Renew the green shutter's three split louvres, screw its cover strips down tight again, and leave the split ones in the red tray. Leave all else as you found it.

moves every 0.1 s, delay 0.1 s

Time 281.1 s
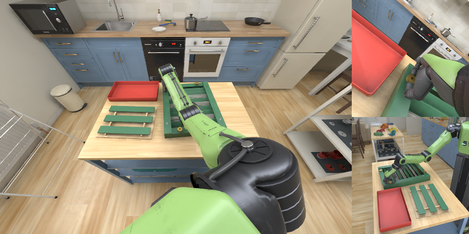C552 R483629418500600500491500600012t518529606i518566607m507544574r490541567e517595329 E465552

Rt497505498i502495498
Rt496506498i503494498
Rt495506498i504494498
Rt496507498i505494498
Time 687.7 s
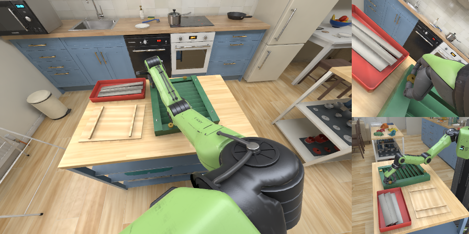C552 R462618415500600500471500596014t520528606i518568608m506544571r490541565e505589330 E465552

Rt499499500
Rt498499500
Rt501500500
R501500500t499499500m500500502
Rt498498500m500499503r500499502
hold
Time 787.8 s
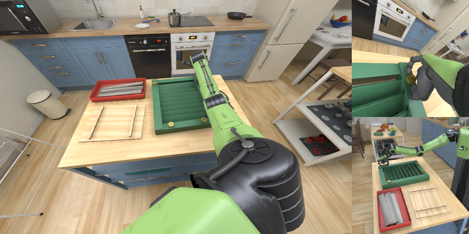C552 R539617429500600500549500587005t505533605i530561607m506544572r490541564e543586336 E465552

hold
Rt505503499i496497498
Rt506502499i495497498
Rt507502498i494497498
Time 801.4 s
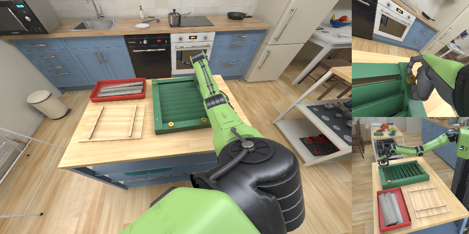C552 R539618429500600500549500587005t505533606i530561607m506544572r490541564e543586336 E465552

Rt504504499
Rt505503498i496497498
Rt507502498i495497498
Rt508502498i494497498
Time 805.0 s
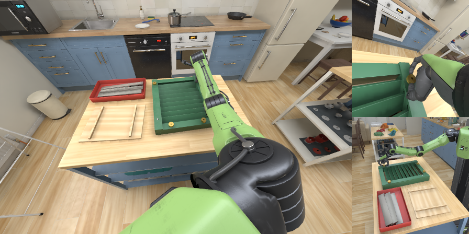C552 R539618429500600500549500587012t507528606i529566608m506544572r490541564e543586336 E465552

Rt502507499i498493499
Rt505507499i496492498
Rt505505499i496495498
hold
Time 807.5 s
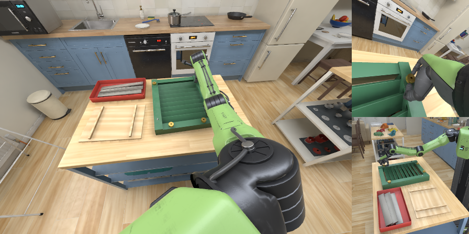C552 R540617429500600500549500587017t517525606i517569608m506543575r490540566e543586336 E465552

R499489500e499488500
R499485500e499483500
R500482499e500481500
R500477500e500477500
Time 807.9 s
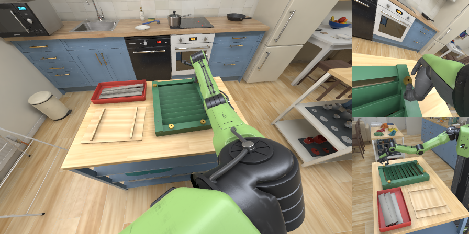C552 R539618429500600500549500587017t517525606i517569608m506543575r490540566e543586336 E465552

R500473500e500476501
R500472500e500476501
R500474500e500477501
R499477500e500478500
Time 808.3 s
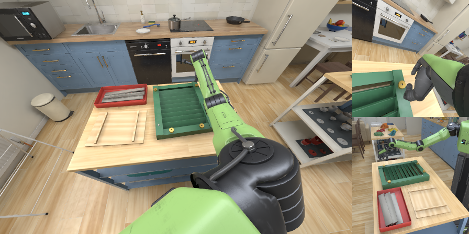C552 R540616429500600500549500587017t517525606i517569608m506543575r490540566e543585337 E465552

R499478500e500478500
R499478500e500478500
R500479499e500479500
R500478499e500478500
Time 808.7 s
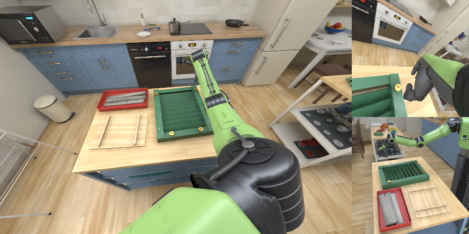C552 R539616429500600500549500587017t517525606i517569608m506543575r490540566e543585336 E465552

R500477500e500477500
R500478500e500477500
R500478500e500477500
R500477500e500477500
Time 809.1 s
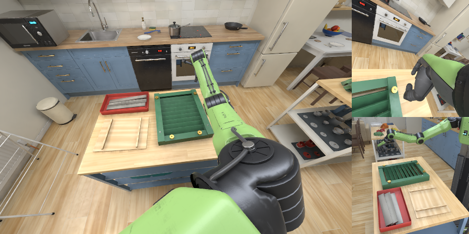C552 R539616429500600500549500587017t517525606i517569608m506543575r490540566e543585336 E465552

R500477500e500477500
R500477500e500477500
R500477500e500477500
R499477500e500478500
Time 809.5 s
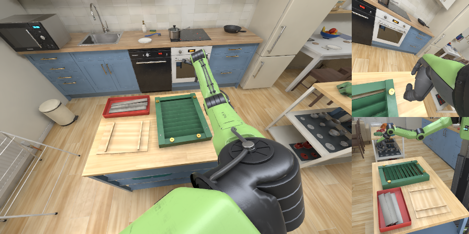C552 R539616429500600500549500587017t517525606i517569608m506543575r490540566e543585336 E465552

R499478499e500478500
R499477499e500478500
R500477500e500477500
R500478500e500477500
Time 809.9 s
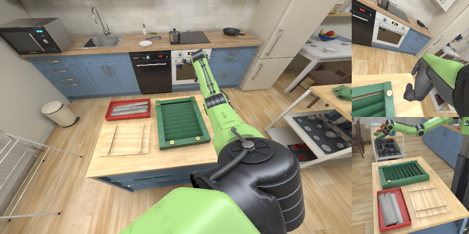C552 R539616429500600500549500587017t517525606i517569608m506543575r490540566e543585336 E465552

R500477500e500477500
R500478500e500478500
R500478500e500478500
R500480500e500479500
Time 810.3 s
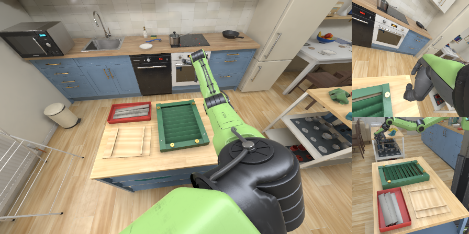C552 R539616429500600500549500587017t517525606i517569608m506543575r490540566e543585336 E465552

R500484500e500480499
R500489499e500486499
R499493500e500492500
R499498500
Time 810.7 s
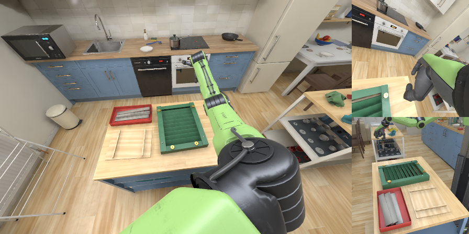C552 R539618429500600500549500587017t517525606i517569608m506543575r490540566e543586336 E465552

hold
hold
hold
R500504492500500498500t500497500i500502500
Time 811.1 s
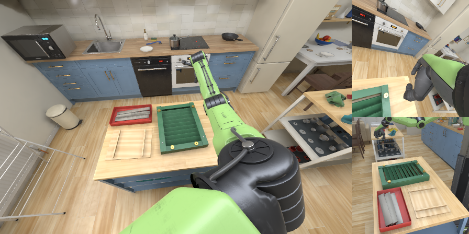C552 R539618429500600500549500587017t517525606i517569608m506543575r490540566e543586336 E465552

R499511483500499496500t500496500i500504500
R498519472500498494500
R498523464500498494500
R498527459501497494500
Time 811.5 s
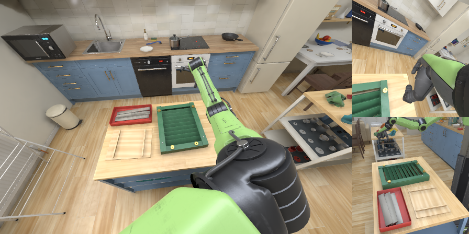C552 R539625418508600501547496588023t517521606i517573608m506543575r490540566e549596328 E465552

R497528457502495494500
R497529455502494495500
R497530454501494497500
R497530455501493498500
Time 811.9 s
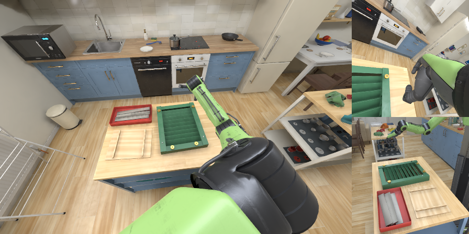C552 R539637400514599505540490591023t517521606i517573608m506543575r490540566e562608314 E465552

R497530456501492499500
R497530456501491500500
R497531455500491501500
R497531455499490501500
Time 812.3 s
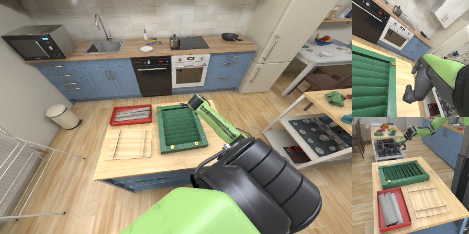C552 R538649381514599508528488595023t517521606i517573608m506543575r490540566e574612298 E465552

R498531456498490502500
R498531456497490503500
R497531455496490504500
R497531455496490504500
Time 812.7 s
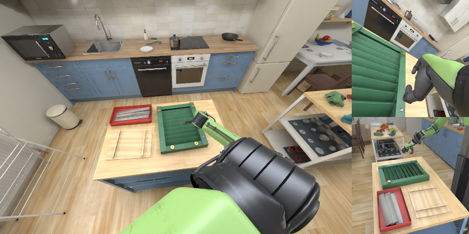C552 R538661363510599507514492599023t517521606i517573608m506543575r490540566e584611284 E465552

R498530456496490505500
R498527460496491505500
R499524465496493505500
R499518474497496504500
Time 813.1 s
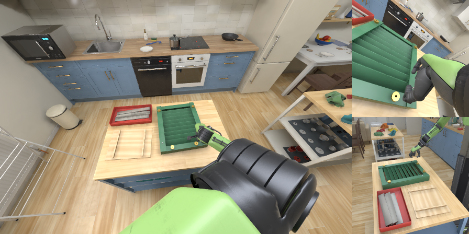C552 R537672347502600502502498600023t517521606i517573608m506543575r490540566e590609272 E465552

R500512482498498502500
R499506491499499501500
hold
hold
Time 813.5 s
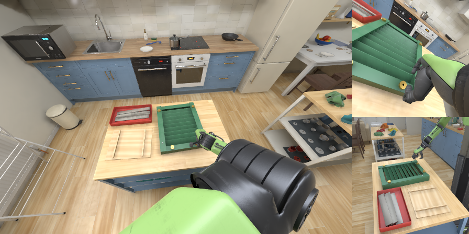C552 R537675342500600500499500600023t517521606i517573608m506543575r490540566e591609269 E465552

R500500499
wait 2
R500511500500497500500
R500522500500494500500
R500527500500493500500
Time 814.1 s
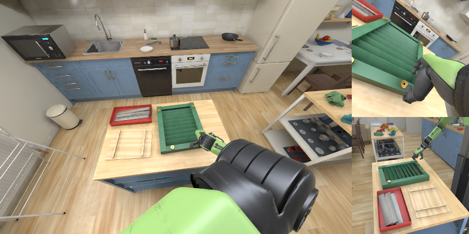C552 R537680342500600500495500600023t517521606i517573608m506543575r490540566e590610267 E465552

R500525500500494500500
R500520500500496500500
R500515500500498500500
R500508500500499500500
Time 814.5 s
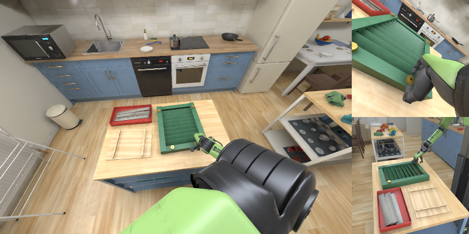C552 R537689342500600500489500599023t517521606i517573608m506543575r490540566e586614265 E465552

hold
hold
Rt500504500i500496500
Rt500505500i500495500
Ri500495500
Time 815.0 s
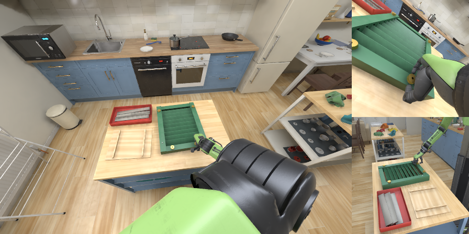C552 R537690342500600500489500599020t517522606i517571608m506543575r490540566e585614265 E465552

Ri501495500
Ri501495500
Rt501502500i501495500
Rt501503500i501495500
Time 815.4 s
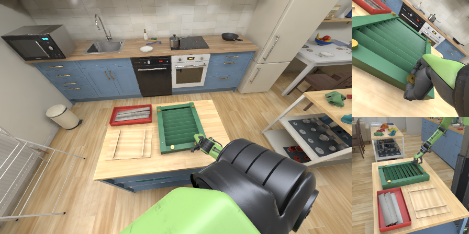C552 R537689342500600500489500599014t517526606i518565608m506543575r490540566e585614265 E465552

Rt500500499i500499499
Rt500502499i500497498m500500499r500500499
Rt500504498i500495497m500500497r500500497
R500499500t500505498i501494497
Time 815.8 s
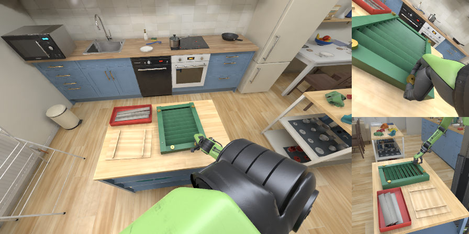C552 R537689342500600500489500599012t517527606i518564608m506544574r490540565e585614265 E465552

R500496500t500506498i501493497m500500497r500500497
R500492500m500500497r500500497
R500487500500501500500t500504499i501494498m500500497
R502485500500503500500t500502499i501495499m500500497r500500497
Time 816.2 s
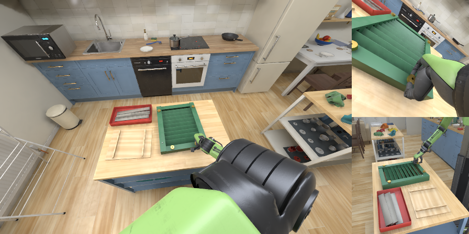C552 R537687342500600500489500599010t517528606i518564607m506544570r490540561e587613265 E465552

R512488504499508500500t500501499i501496499m500500497r500501498
R523492508499514500500
R528494512499518499500r500501499
R527495515499519499500r500501500
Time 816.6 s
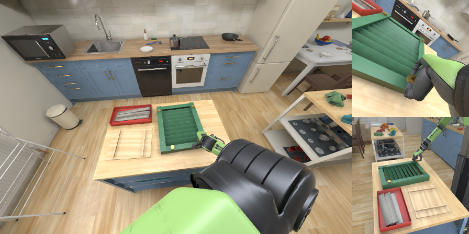C552 R544683344500600499503501600011t518528606i518564608m507544567r490541559e592608270 E465552

R521496520500518499500
R513497523501517499500
R507498521501514500500i500495498
R502499516501510501500
